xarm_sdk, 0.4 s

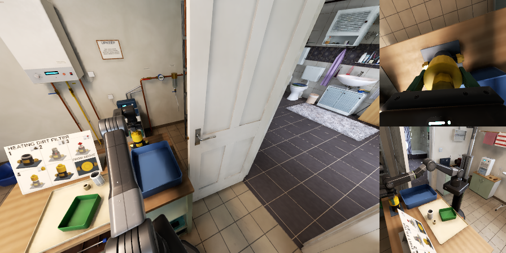R 775 -259 125, 0 0 -100, -47 -88 0, 79. Base. Camera -100 -59 779, 61 -54 -58, -66 -75 0
arm.set_servo_cartesian([775.3, -258.8, 124.9, -179.9, 0.2, -28.1])
arm.set_gripper_position(614)
base.move(0.0, 0.0, 0.0)

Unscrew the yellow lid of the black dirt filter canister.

arm.set_servo_cartesian([775.1, -258.4, 124.8, -179.9, 0.3, -28.1])
arm.set_gripper_position(730)
base.move(-0.1, 0.1, 0.0)
